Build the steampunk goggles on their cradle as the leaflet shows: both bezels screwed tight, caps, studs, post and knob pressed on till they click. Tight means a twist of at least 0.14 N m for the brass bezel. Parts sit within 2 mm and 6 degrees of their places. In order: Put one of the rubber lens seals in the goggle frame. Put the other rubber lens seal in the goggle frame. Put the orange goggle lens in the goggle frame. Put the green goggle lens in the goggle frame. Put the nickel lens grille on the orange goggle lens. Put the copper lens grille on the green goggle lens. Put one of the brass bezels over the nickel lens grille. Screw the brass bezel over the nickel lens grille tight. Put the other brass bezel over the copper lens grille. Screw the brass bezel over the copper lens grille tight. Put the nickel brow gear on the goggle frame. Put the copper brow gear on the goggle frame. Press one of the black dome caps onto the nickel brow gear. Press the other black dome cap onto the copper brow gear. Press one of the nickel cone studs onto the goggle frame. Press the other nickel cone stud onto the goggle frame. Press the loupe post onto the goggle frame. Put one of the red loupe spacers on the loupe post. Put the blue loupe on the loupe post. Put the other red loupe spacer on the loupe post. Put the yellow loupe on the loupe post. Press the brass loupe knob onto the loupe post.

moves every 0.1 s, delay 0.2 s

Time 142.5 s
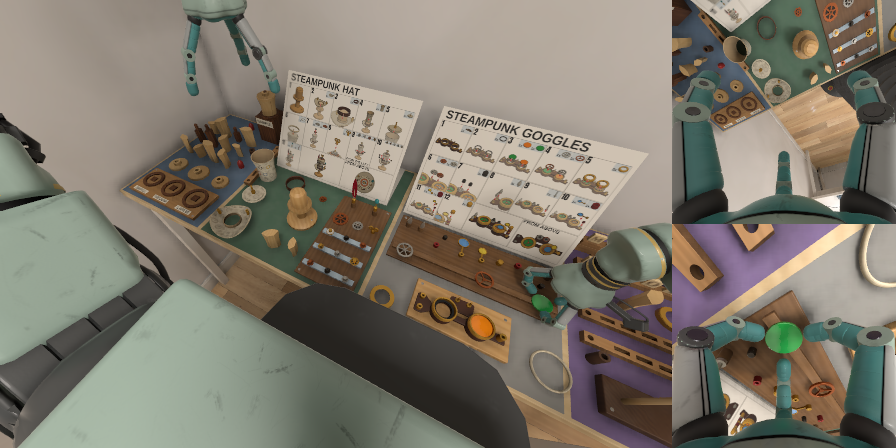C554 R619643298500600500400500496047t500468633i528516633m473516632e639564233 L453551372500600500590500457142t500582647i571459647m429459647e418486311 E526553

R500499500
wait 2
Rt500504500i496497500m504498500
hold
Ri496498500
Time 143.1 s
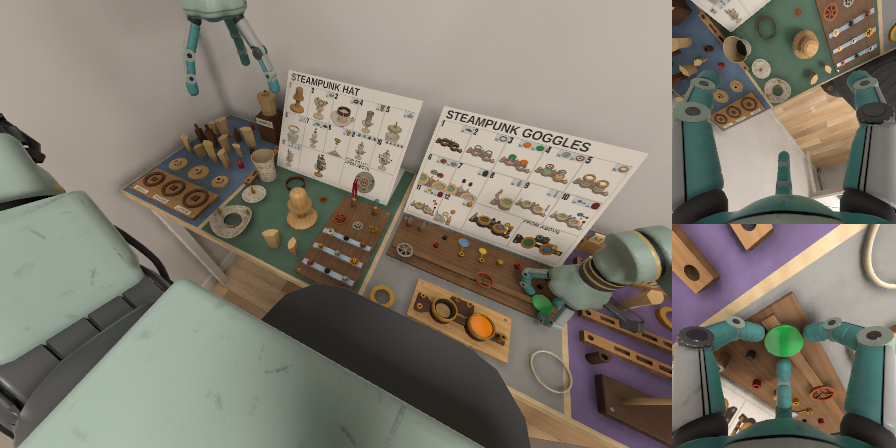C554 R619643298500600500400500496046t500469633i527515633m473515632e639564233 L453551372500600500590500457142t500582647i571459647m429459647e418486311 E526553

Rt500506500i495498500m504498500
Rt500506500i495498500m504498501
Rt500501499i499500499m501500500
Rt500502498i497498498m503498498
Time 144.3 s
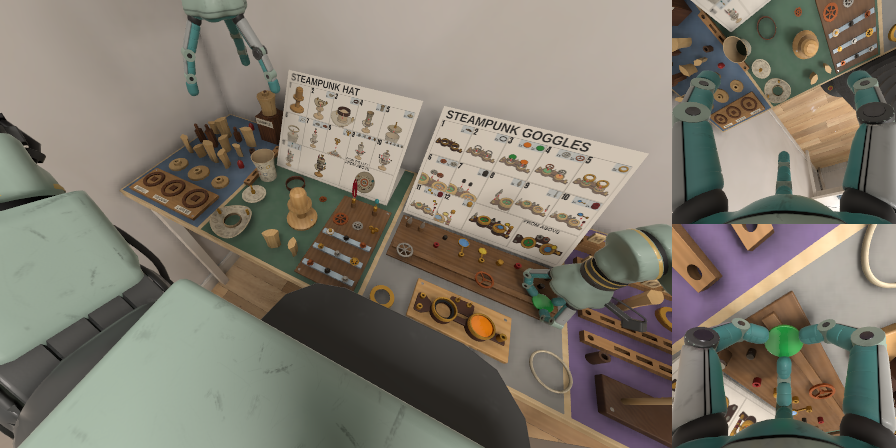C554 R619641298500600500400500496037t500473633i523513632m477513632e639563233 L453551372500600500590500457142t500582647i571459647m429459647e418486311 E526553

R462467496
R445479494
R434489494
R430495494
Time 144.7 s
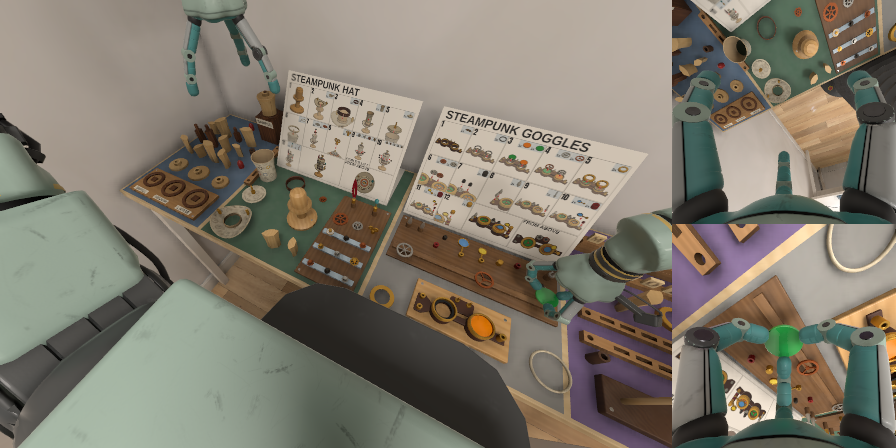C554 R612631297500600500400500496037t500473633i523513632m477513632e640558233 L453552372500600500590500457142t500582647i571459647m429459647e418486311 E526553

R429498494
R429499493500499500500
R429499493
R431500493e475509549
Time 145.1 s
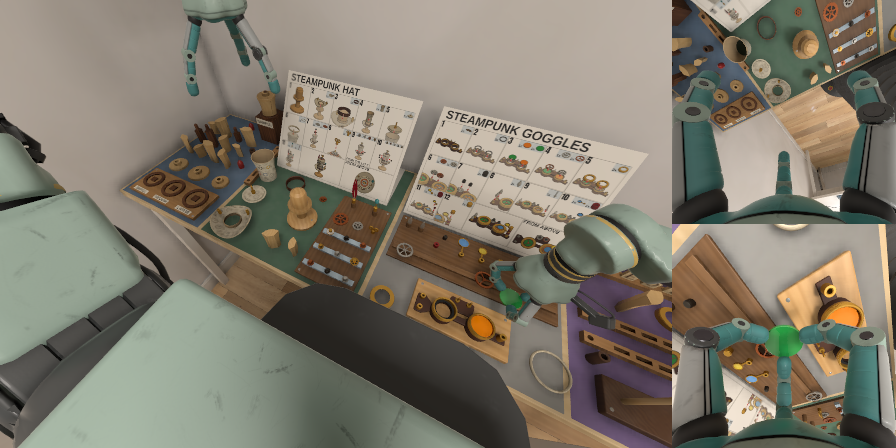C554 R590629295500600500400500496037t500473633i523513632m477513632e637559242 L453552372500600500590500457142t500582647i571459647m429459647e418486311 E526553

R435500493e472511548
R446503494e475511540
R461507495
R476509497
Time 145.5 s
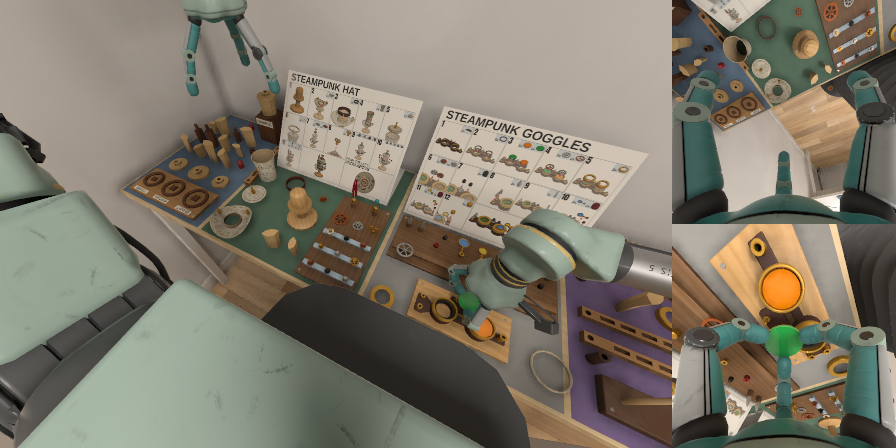C554 R568630293501600500400501495037t500473633i523513632m477513632e630562257 L453552372500600500590500457142t500582647i571459647m429459647e418486311 E526553

hold
hold
hold
hold
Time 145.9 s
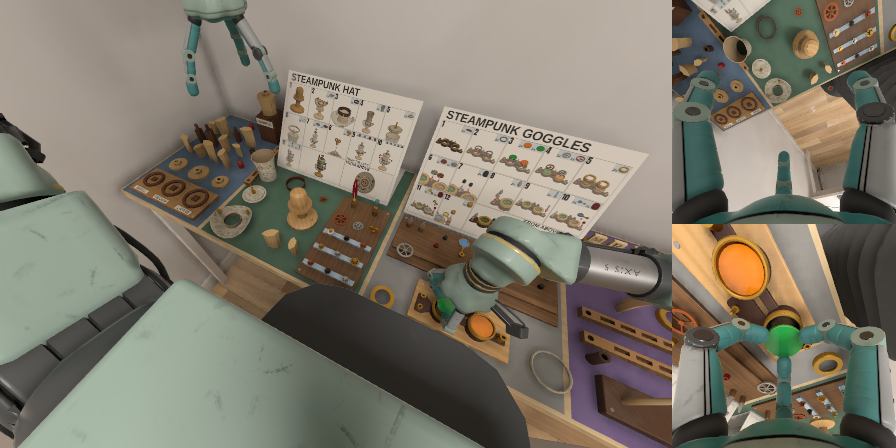C554 R560632292500600500400501495037t500473633i523513632m477513632e624566265 L453552372500600500590500457142t500582647i571459647m429459647e418486311 E526553

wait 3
R501499498
hold
hold
R501499499
hold
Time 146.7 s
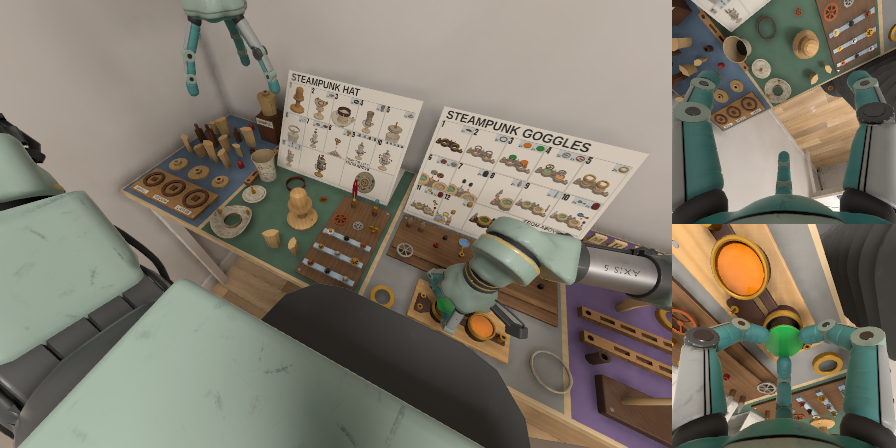C554 R560632292500600500400500495037t500473633i523513632m477513632e624566265 L453552372500600500590500457142t500582647i571459647m429459647e418486311 E526553

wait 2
R501504499
R501508499
R501511499
R500511499
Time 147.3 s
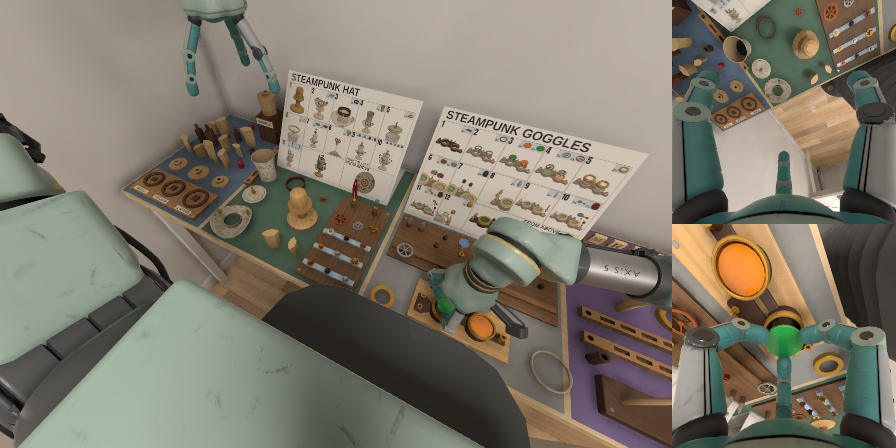C554 R560633292500600500400500495037t500473633i523513632m477513632e624567265 L453552372500600500590500457142t500582647i571459647m429459647e418486311 E526553

hold
hold
R500500499
hold
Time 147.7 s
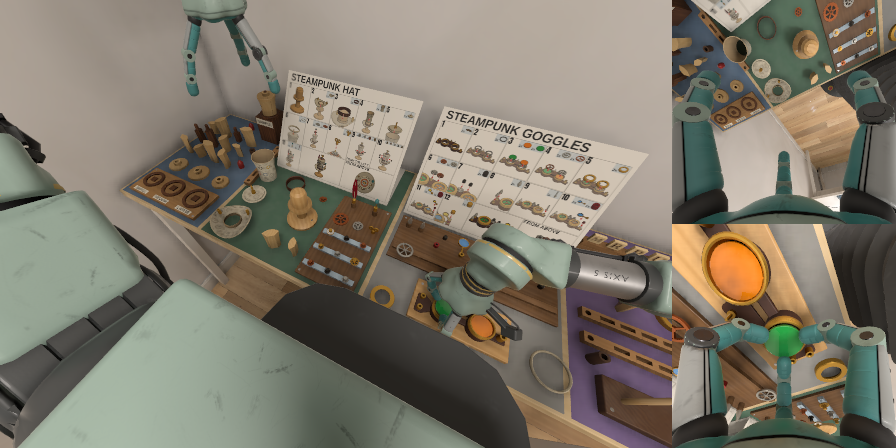C554 R560636292500600500400500495037t500473633i523513632m477513632e624569264 L453552372500600500590500457142t500582647i571459647m429459647e418486311 E526553

hold
Rt500502500i497499499m503498499
Rt500501500i499500500m501500500
Rt500498500i501501500m499501500
Rt500497500i503501500m497502500
Rt500495500i504502500m496502500
hold
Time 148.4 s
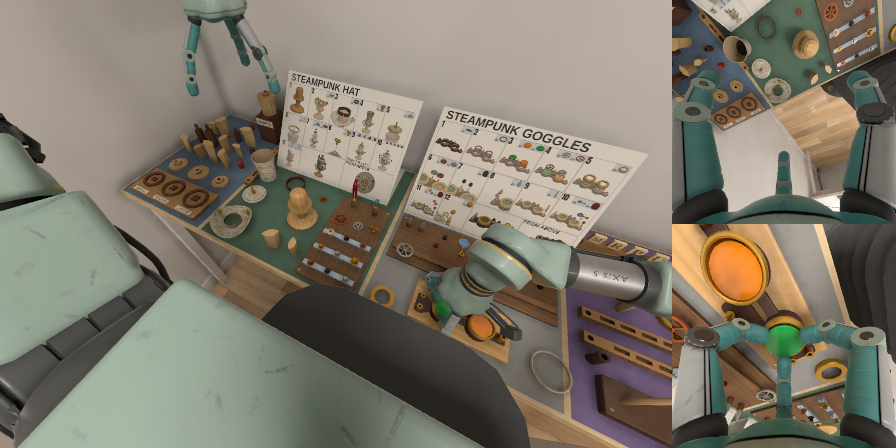C554 R560637292500600500400500495038t500473633i523514632m477514632e624569264 L453552372500600500590500457142t500582647i571459647m429459647e418486311 E526553

Ri503502500
hold
R500495500
R499488502
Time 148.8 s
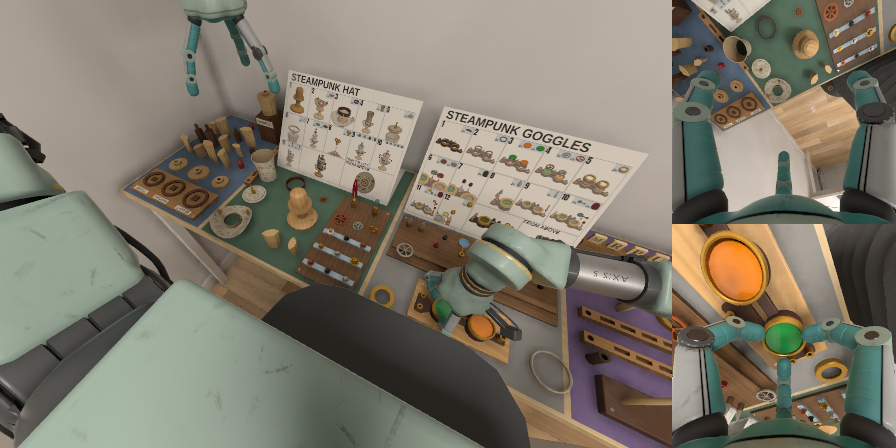C554 R560637292500600500400500495046t500468633i527515632m473516632e624569264 L453552372500600500590500457142t500582647i571459647m429459647e418486311 E526553

R496483511500494500500
R491484526500483500500
R485488542500471500500
R480493555500460500500m499500500
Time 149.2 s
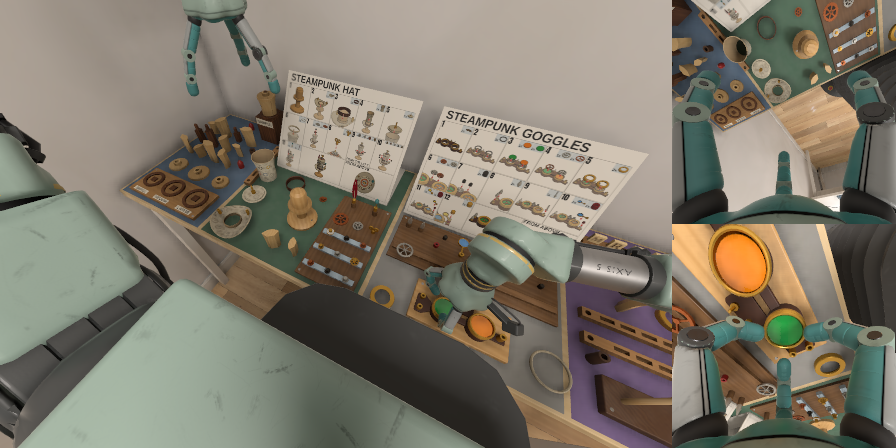C554 R559633296500600500401500489047t500468633i527516632m473516632e622566267 L453552372500600500590500457142t500582647i571459647m429459647e418486311 E526553

R477496562500453500500
R477497565500449500500
R478500563501450500500
R480505557501452501500
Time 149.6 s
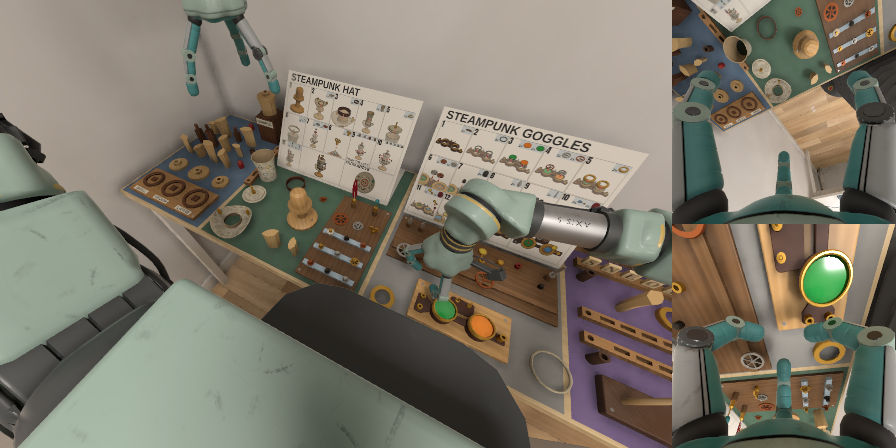C554 R553631312500600499413500451048t500468633i527516632m473516632e615561276 L453552372500600500590500457142t500582647i571459647m429459647e418486311 E526553

R484511545501462501500
R490517529501475500500
R495516514
R498511504501495500500
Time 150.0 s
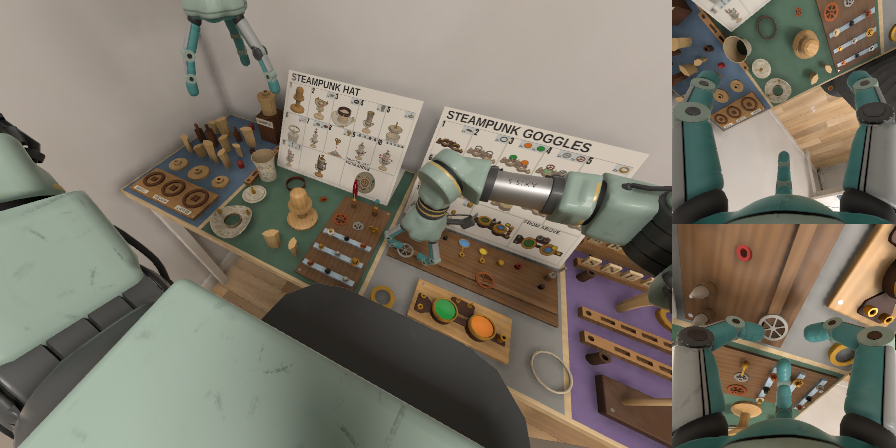C554 R546634330500600499448499415048t500468633i527516632m472516632e602558287 L453552372500600500590500457142t500582647i571459647m429459647e418486310 E526553

hold
hold
hold
hold
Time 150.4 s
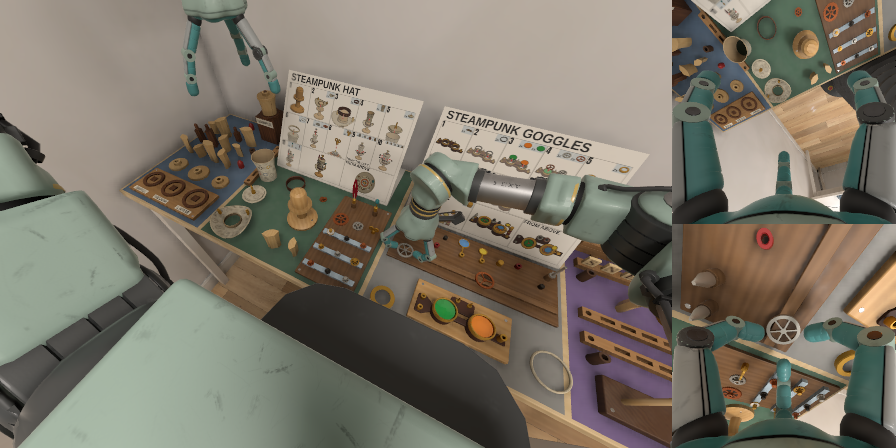C554 R545638332500600500454500411048t500468633i527516632m472516632e598560289 L453552372500600500590500457142t500582647i571459647m429459647e418486310 E526553

R501505499
R501511499
R501516499
R500515499
R500511498
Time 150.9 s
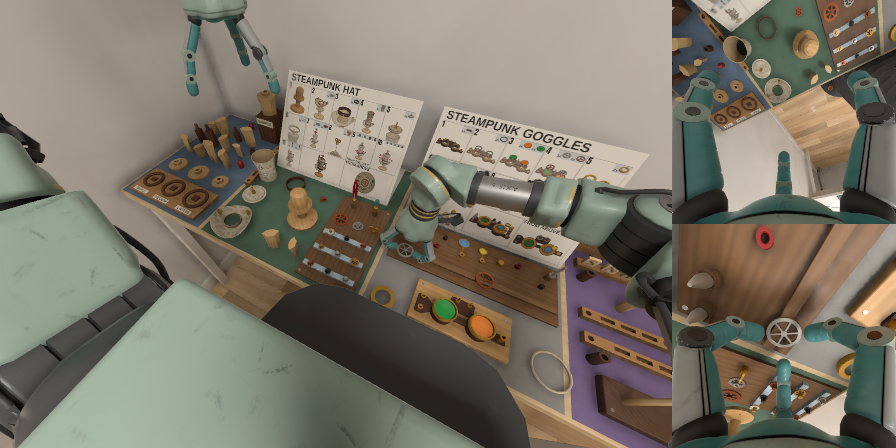C554 R546640333500600500454500411048t500468633i527516632m472516632e598561289 L453552372500600500590500457142t500582647i571459647m429459647e418486310 E526553

hold
hold
hold
hold
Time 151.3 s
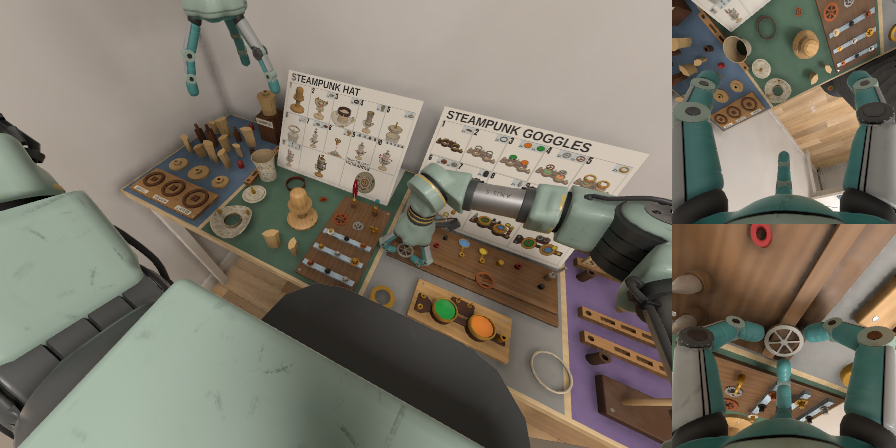C554 R545644333500600500454500411048t500468633i527516632m472516632e597564289 L453552372500600500590500457142t500582647i571459647m429459647e418486310 E526553

Rt500504500i496497500m504498500
hold
Rt500504500m504498500
Rt500505500i496498500m504498500
Rt500506500i496498500m504498500
Rt500502499i499499499m502499499
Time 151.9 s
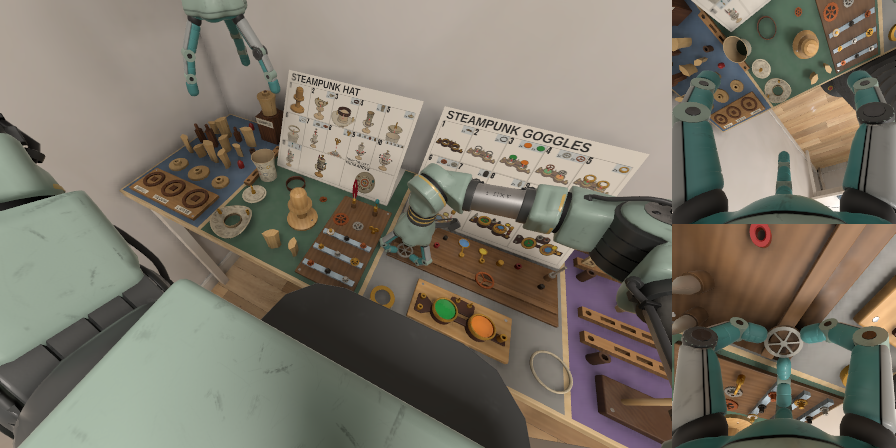C554 R545644333500600500454500411040t500472633i524514632m476514632e597564289 L453552372500600500590500457142t500582647i571459647m429459647e418486310 E526553

Rt500503498i496498498m504497498
Ri495497497m504497497
hold
Rt500503498m505497497
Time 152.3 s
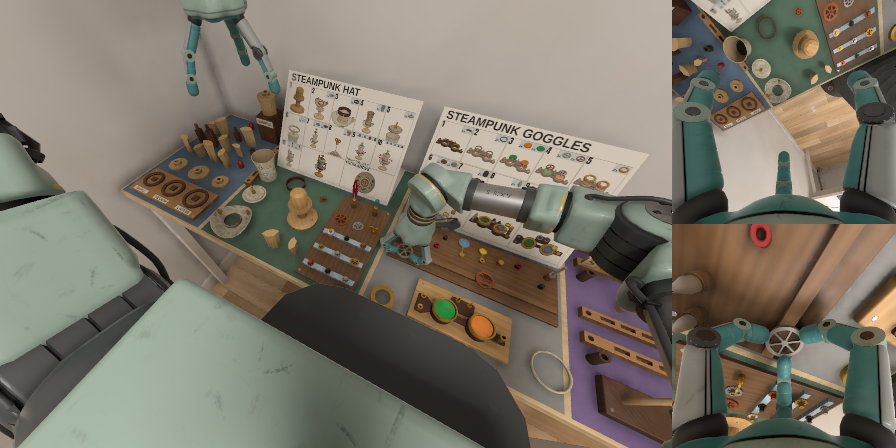C554 R545643333500600500454500411037t500474633i523513632m477513633e597564289 L453552372500600500590500457142t500582647i571459647m429459647e418486310 E526553

R500496499t500504498i494497497m506497497
R500489499i493496497m507496497
R501478497
R503465494
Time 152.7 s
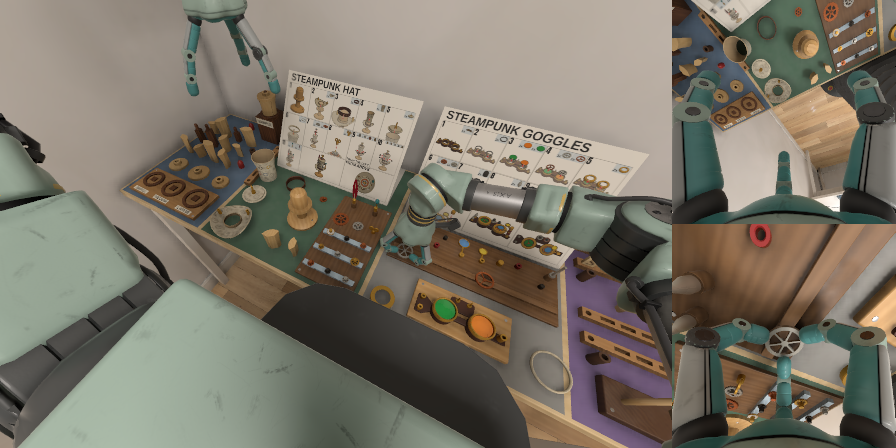C554 R545643333500600500454500411037t500474632i523513632m477513632e597564289 L453552372500600500590500457142t500582647i571459647m429459647e418486310 E526553

R510461484500501500500
R520467468
R530478454500502500500t500505498i492497496m507496496
R536488445
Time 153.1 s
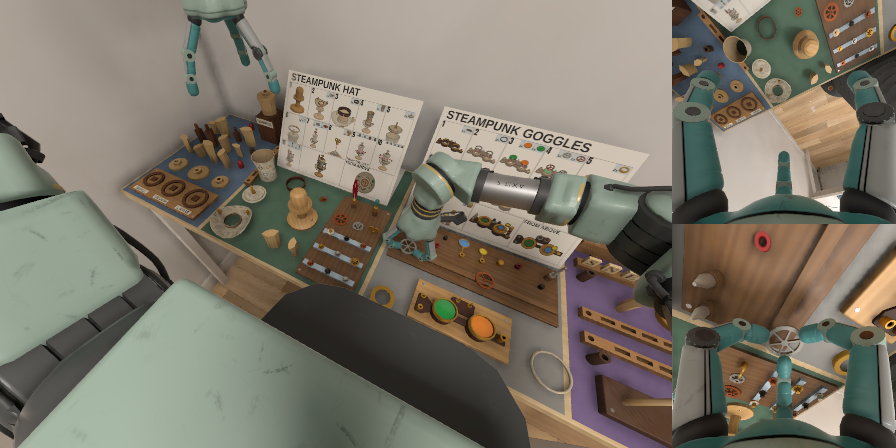C554 R546635331500600500454500411037t500474632i523513633m477514633e600558288 L453552372500600500590500457142t500582647i571459647m429459647e418486310 E526553

R538495441
R538498440499501500500
R537499440499502500500
R537498440
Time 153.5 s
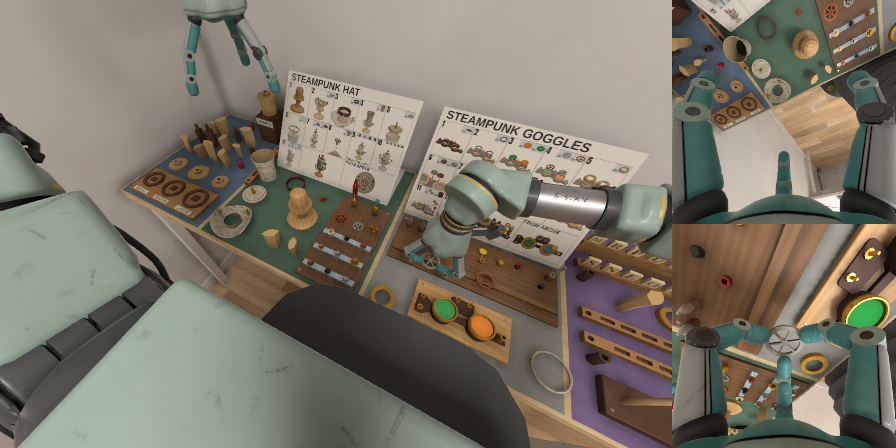C554 R557630316500600501452501412037t500474632i524513633m477514632e614554277 L453552372500600500590500457142t500582647i571459647m429459647e418486310 E526553

R536499441500502500500
R534500444
R528504454
R521508466499501500500
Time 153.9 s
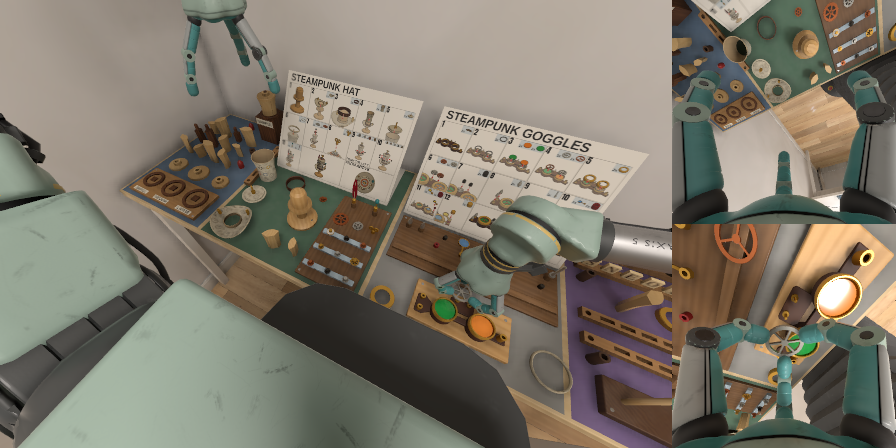C554 R569629297500600500451500413037t500474632i524513633m477514632e628553261 L453552372500600500590500457142t500582647i571459647m429459647e418486310 E526553

R512509479
R506506490
hold
Rt500504498i491498496m506495496
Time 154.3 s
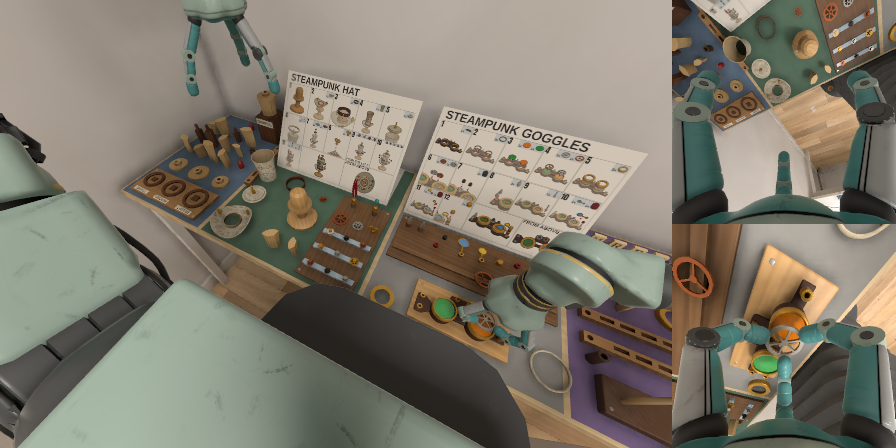C554 R577632285500600500449500414037t500474633i524513633m477514632e635555249 L453551372500600500590500457142t500582647i571459647m429459647e418486311 E526553

hold
hold
R499504498500503500500
R499508498500505500500
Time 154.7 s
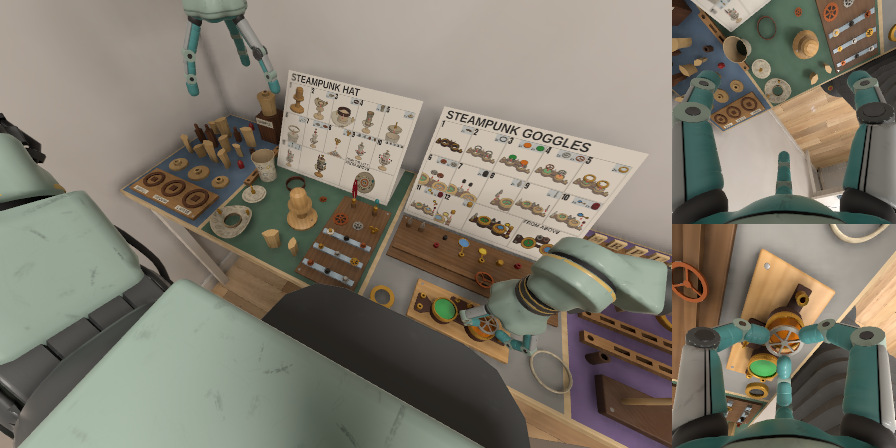C554 R578632284500600500449500414037t500474633i523513632m477513633e635555248 L453552372500600500590500457142t500582647i571459647m429459647e418486311 E526553

R499511498500507500500e500507501
R499510499501507500500
R500507499
hold
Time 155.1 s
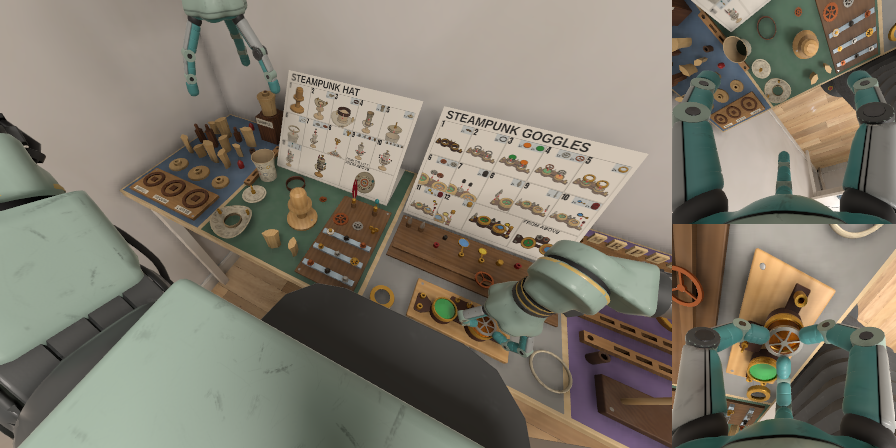C554 R577635284500600500445500417037t500474633i523513632m476513633e635557248 L453552372500600500590500457142t500582647i571459647m429459647e418486311 E526553

R500500499500501500500
Rm508496496
hold
hold
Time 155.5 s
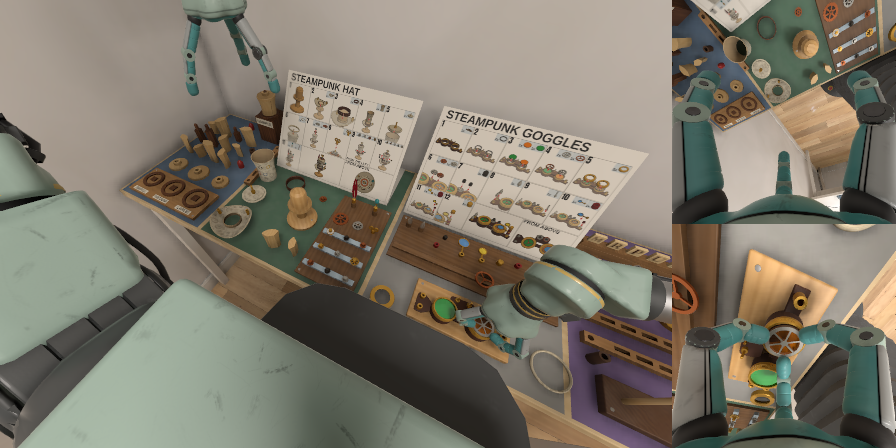C554 R577636284500600500442500419037t500474633i523513632m476513632e635558248 L453551372500600500590500457142t500582647i571459647m429459647e418486311 E526553

hold
Rt500503499i494498497m506497497
Rt500501500i498499499m502499499
Rt500499500i501500500m499500500
Rt500498500i502501500m498501500
Rt500496500i504502500m496502500
Rt500495500i504503500
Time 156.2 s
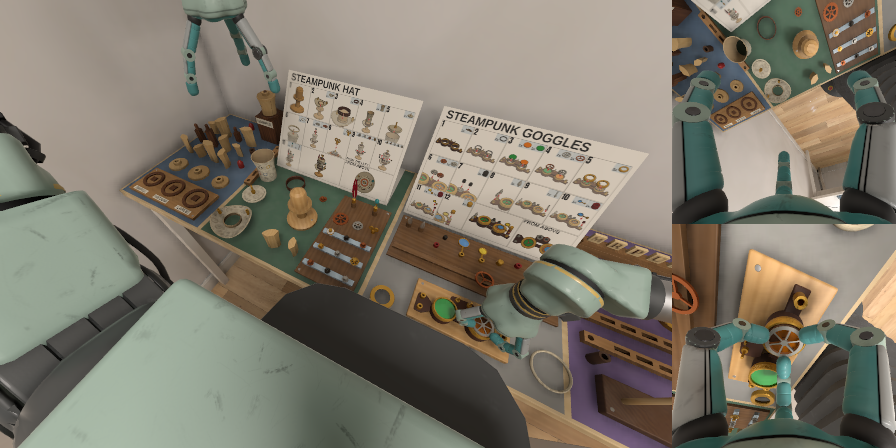C554 R577636284500600500442500419037t500474633i523513632m477513632e635558248 L453551372500600500590500457142t500582647i571459647m429459647e418486311 E526553

Ri503502500
Rm499501500
R500498499
R501492501
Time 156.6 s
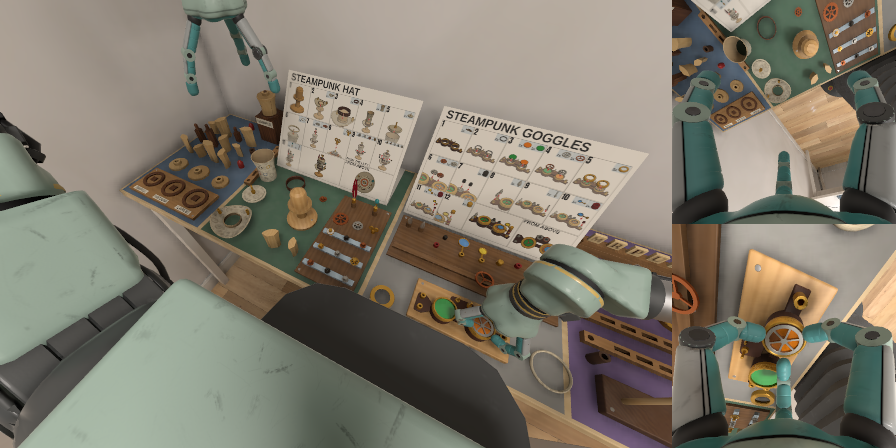C554 R577636284500600500442500419046t500469633i527516633m473515633e635558248 L453551372500600500590500457142t500582647i571459647m429459647e418486311 E526553

R503486505
R509483518500498500500
R517485533500496500500
R524490547500493500500
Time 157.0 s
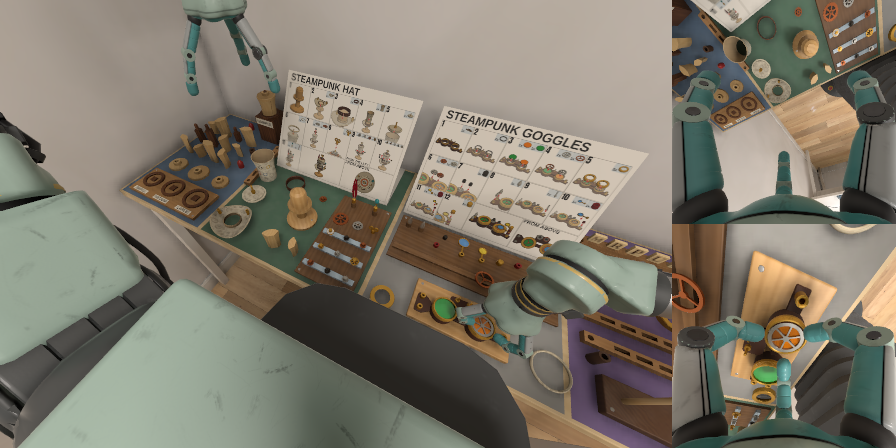C554 R578634285500600500442500418047t500468633i527516633m473516633e635557248 L453551372500600500590500457142t500582647i571459647m429459647e418486311 E526553

R528495555500492500500
R529502556501491500500
R526508550501492500500
R519514536
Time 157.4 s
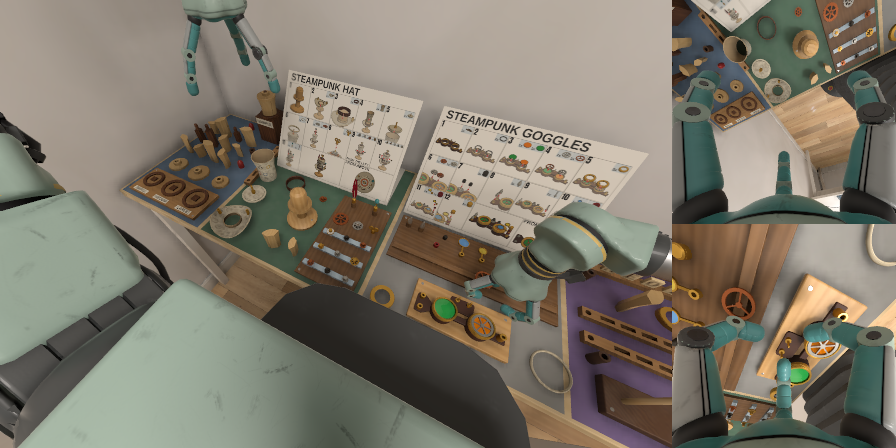C554 R585631300500600499448499414047t500468633i527516633m473516633e633553251 L453551372500600500590500457142t500582647i571459647m429459647e418486311 E526553

R511517520
R505514508
hold
hold
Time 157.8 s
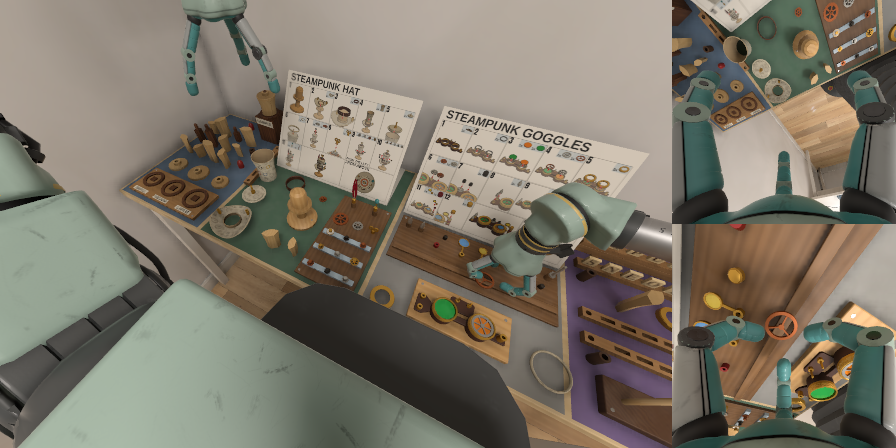C554 R591636311500600500453499412047t500468633i527516633m473516633e630554257 L453551372500600500590500457142t500582647i571459647m429459647e418486310 E526553

hold
hold
R499505499500499500500
R499511499
R499516499
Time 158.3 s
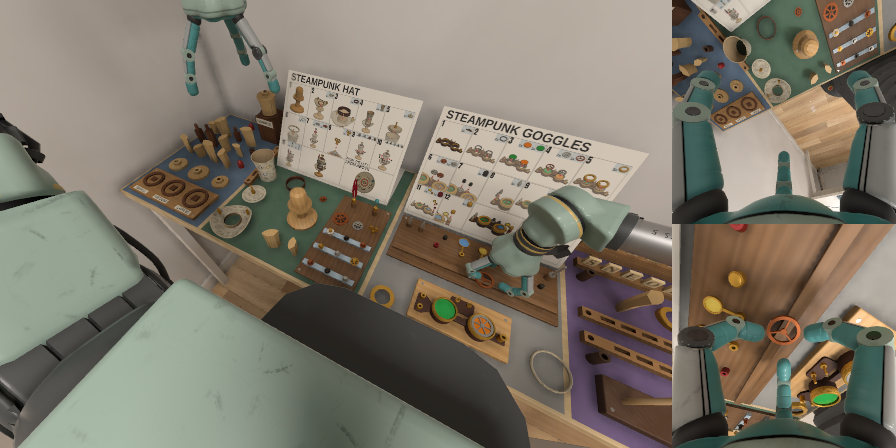C554 R591637312500600500453500412047t500468633i527516633m473516633e630556257 L453551372500600500590500457142t500582647i571459647m429459647e418486310 E526553

R500516499
R500511499
hold
hold
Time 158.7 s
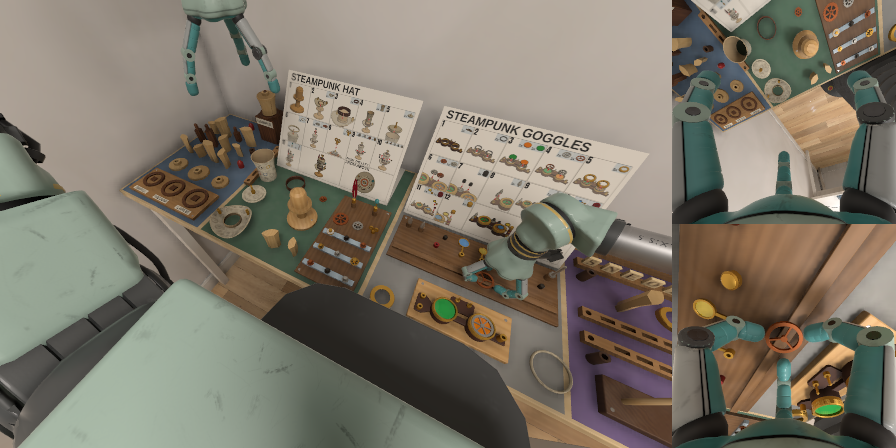C554 R591642312500600500454500411047t500468633i527516633m473516633e630559258 L453551372500600500590500457142t500582647i571459647m429459647e418486310 E526553

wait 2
Rt500504500i496497500m504498500
hold
Ri496497500m504498500
Rt500506500i500499500m504497500
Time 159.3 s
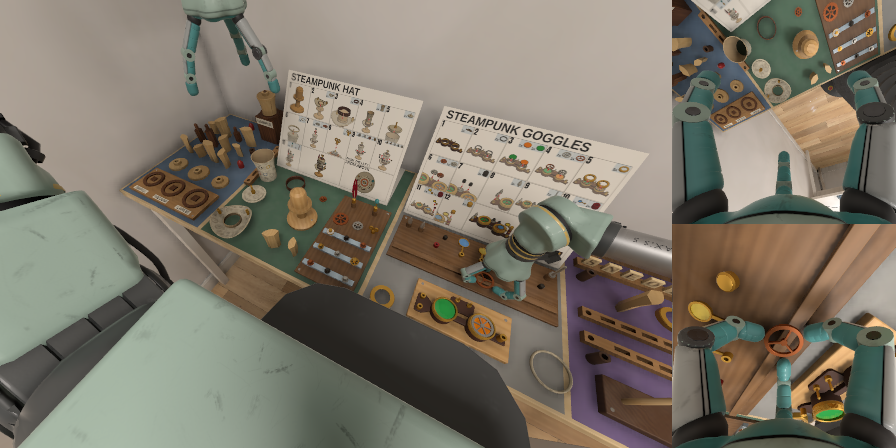C554 R591643312500600500454500411046t500469633i527516633m473515633e629560258 L453551372500600500590500457142t500582647i571459647m429459647e418486310 E526553

Rt500506500i501500500m504497500
Rt500500499i499500500m501499500
Rt500500499i495497498m503497498
Rt500501498i493496496m505496496
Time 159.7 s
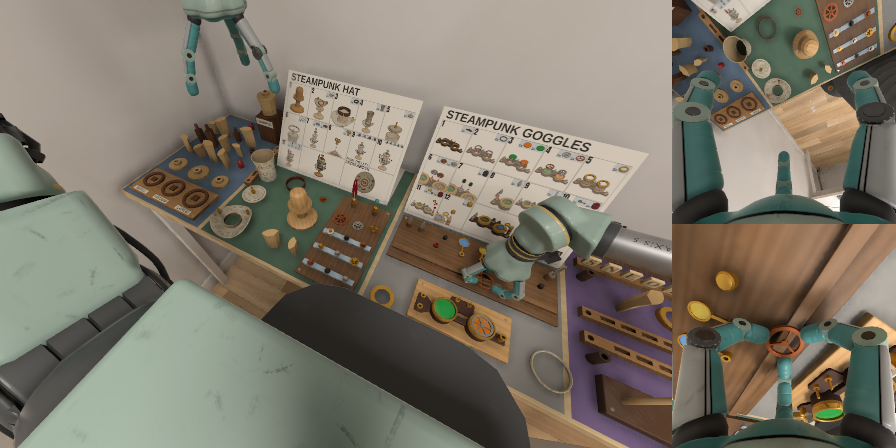C554 R591643312500600500454500411039t500475633i525514633m477515633e629560258 L453551372500600500590500457142t500582647i571459647m429459647e418486311 E526553

Ri494497498
Rt500503499
R500496499i495498498
R500489499t500505498i494497498m505496498
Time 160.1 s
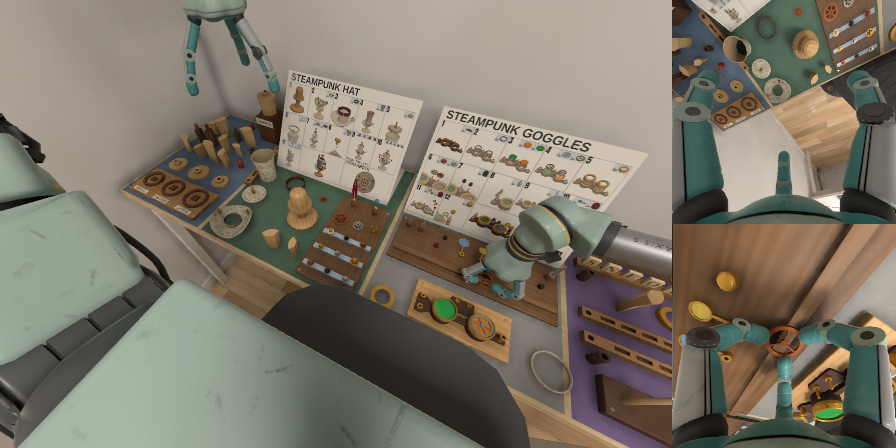C554 R591643312500600500454500411037t500474632i523513632m477514632e629560258 L453551372500600500590500457142t500582647i571459647m429459647e418486311 E526553

R498478497i494497497m506496497e500484502
R494465495t500506497i493496497m507496497
R483461488500501500500
R467467479500502500500
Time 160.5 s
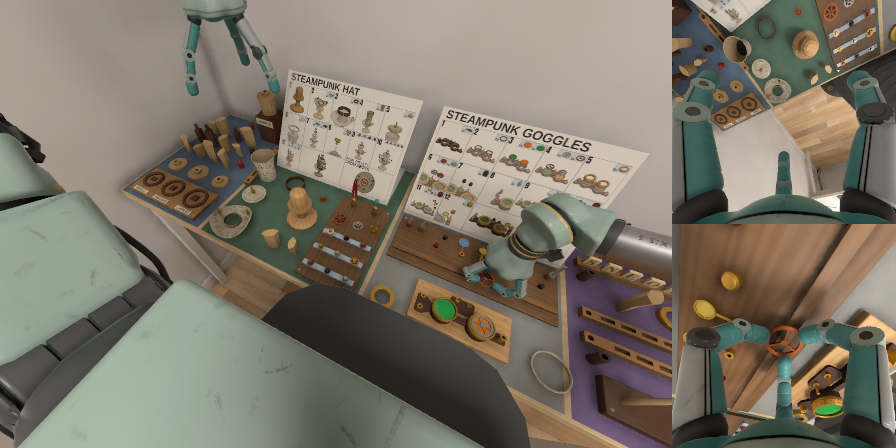C554 R591641312500600500454500411036t500474632i523513632m477514632e630558258 L453551372500600500590500457142t500582647i571459647m429459647e418486310 E526553

R453479470i493496496
R444489464500502500500
R442496463
R445500464500502500500
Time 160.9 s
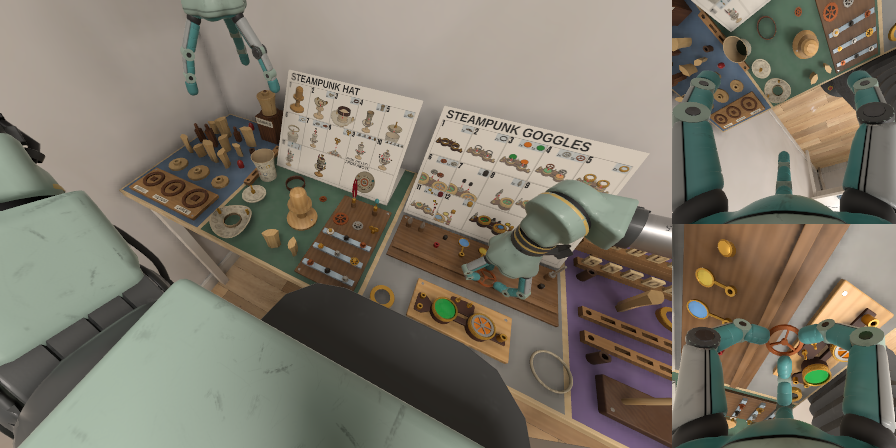C554 R583630307500600500453500412036t500474632i523513632m478514632e630551258 L453551372500600500590500457142t500582647i571459647m429459647e418486310 E526553

R454503470
R467507478
R479509486
hold
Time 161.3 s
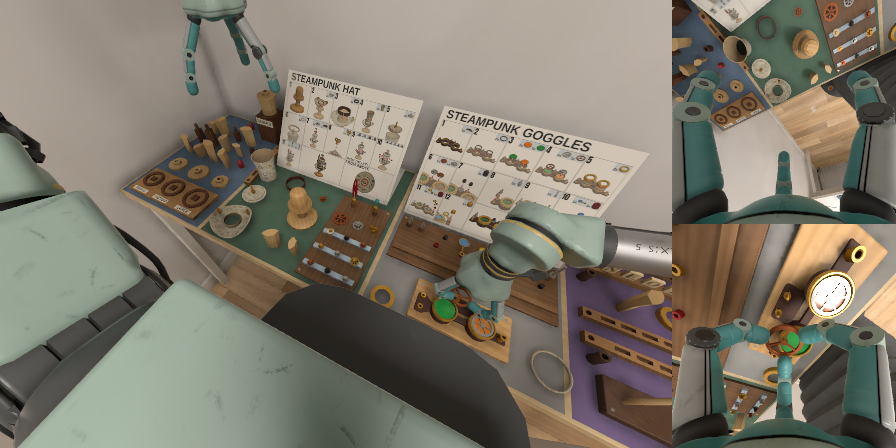C554 R565630295501600501451501413036t500474632i523513632m478514632e626553264 L453551372500600500590500457142t500582647i571459647m429459647e418486311 E526553

R496503496499500501500
hold
hold
hold
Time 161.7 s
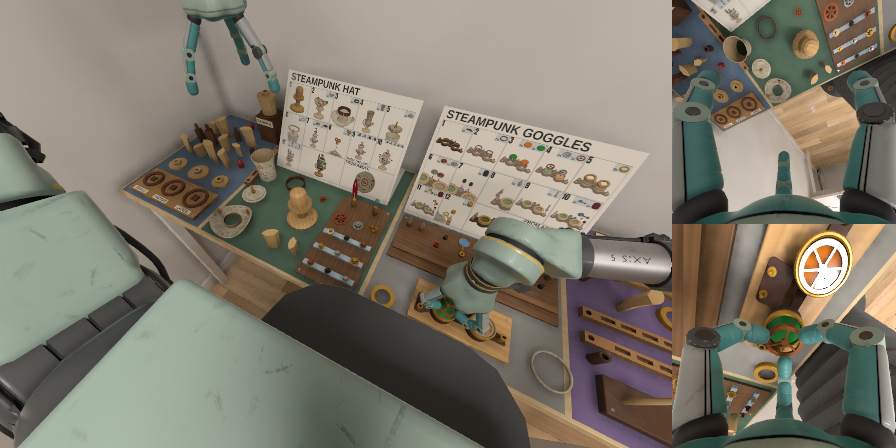C554 R560632292500600500451500413036t500474632i523513632m478514632e623556267 L453551372500600500590500457142t500582647i571459647m429459647e418486310 E526553

R501503499500507500500
R501508499501514500500
R501511499501518499500
R501510499500517500500
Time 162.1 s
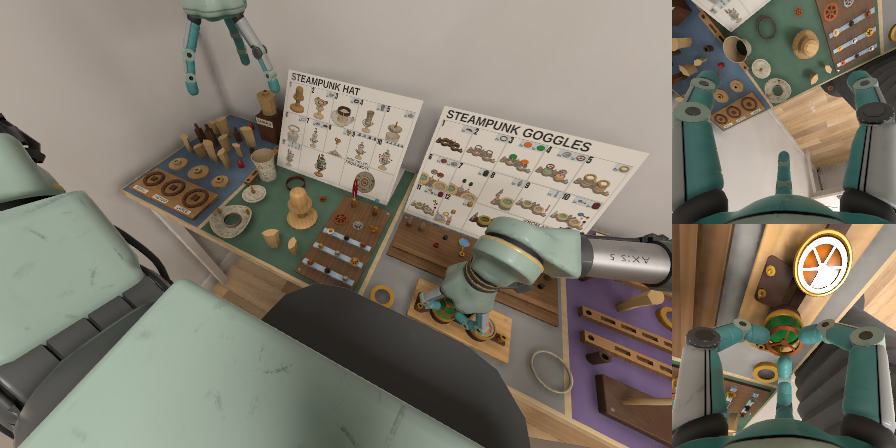C554 R560632292500600500449500414036t500474632i523513632m478514632e623557267 L453551372500600500590500457142t500582647i571459647m429459647e418486310 E526553

R500506499500512500500
R500503499m506496497
hold
hold
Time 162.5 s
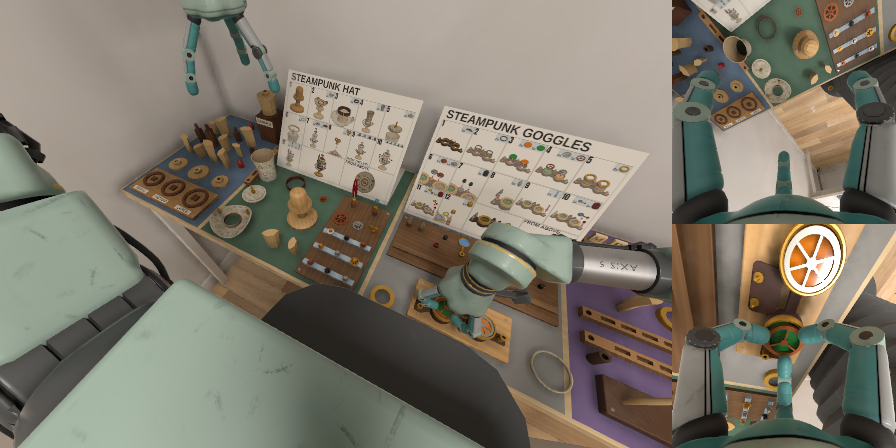C554 R560636292500600500434500425036t500474632i523513632m478514632e623561267 L453551372500600500590500457142t500582647i571459647m429459647e418486311 E526553

hold
E491500
E468499
E435497
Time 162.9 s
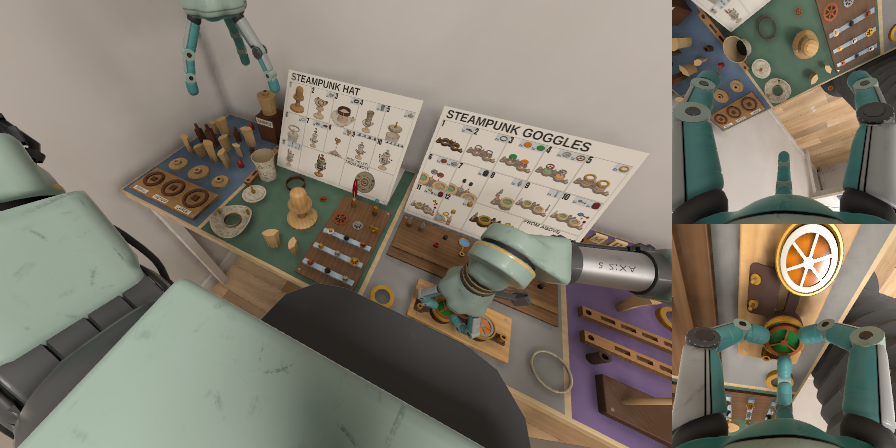C554 R559636293500600500433500426036t500474633i523513632m478514632e623562267 L452551372500600500590500457142t500582647i571459647m429459647e418486310 E526553

E405496
E390496
E396496
Rt500506496m505496498 E423497
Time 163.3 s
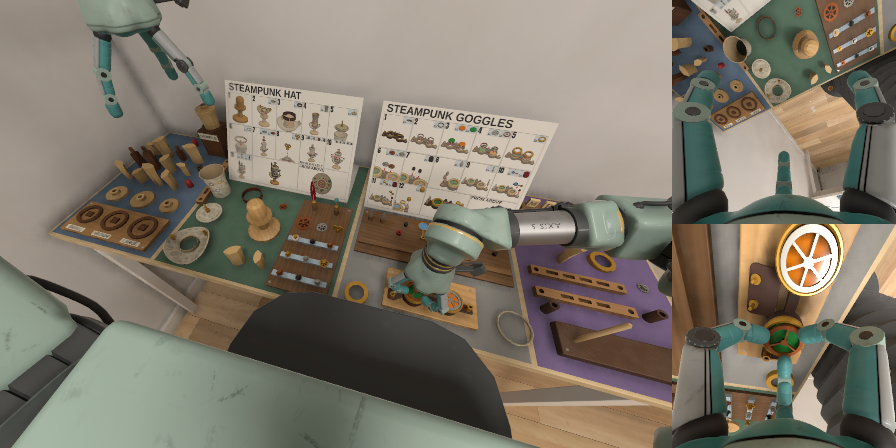C553 R541636306500600500455500411036t500474633i523513632m478514632e609562298 L417551354500600500598500482142t500582647i571459647m429459647e400486285 E511553

hold
hold
hold
hold
